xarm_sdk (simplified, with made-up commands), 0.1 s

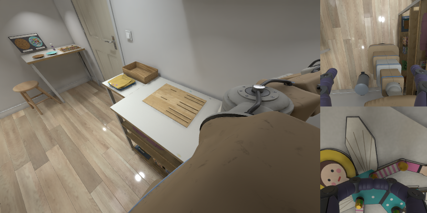R -95 -716 28, 0 0 -100, -46 89 0, 0, tips 0 -6 127, 0 5 127. L 383 144 410, 0 0 -100, 0 -100 0, 126, tips 0 75 146, 0 -74 147. Base. Head -50 45. Camera 70 -62 584, 45 -54 -71, -77 -64 0
right.set_servo_cartesian([-95.0, -715.7, 28.4, -179.9, -0.2, -152.9])
right.set_gripper_position(0)
right.move_thumb(0.0, -6.1, 126.9)
right.move_index(0.0, 4.5, 127.4)
left.set_servo_cartesian([383.2, 143.8, 410.3, -180.0, 0.1, 0.0])
left.set_gripper_position(850)
left.move_thumb(0.0, 74.6, 146.0)
left.move_index(0.0, -74.0, 146.6)
base.move(0.0, 0.0, 0.0)
head.move(-50.1, 45.0)

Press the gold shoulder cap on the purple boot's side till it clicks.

right.set_servo_cartesian([-94.9, -715.1, 25.2, -179.9, -0.1, -152.8])
right.set_gripper_position(3)
right.move_thumb(0.0, 8.0, 118.0)
right.move_index(0.0, -19.4, 111.3)
left.set_servo_cartesian([383.3, 143.3, 410.5, -179.9, 0.1, 0.0])
base.move(-0.1, 0.0, 0.0)
head.move(-49.9, 45.0)
